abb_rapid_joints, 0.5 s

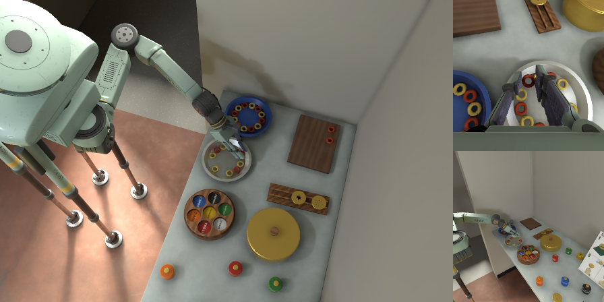R joints -105 102 95 126 93 39 -17, 670 227 56, 64 -13 -76, -16 -99 3, 26. Torso joints 617. Base. Camera 883 -435 1473, -17 41 -90, 92 39 1
MoveAbsJ [-104.7,101.9,94.9,126.5,92.6,39.3,-17.3], vmax, fine, tool0;
g_MoveTo 25.7;
Set_torso [617.4];
Set_base [0.0,0.0,0.0];

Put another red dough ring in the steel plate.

MoveAbsJ [-104.7,101.6,95.5,126.5,92.6,39.3,-16.5], vmax, fine, tool0;
g_MoveTo 25.6;
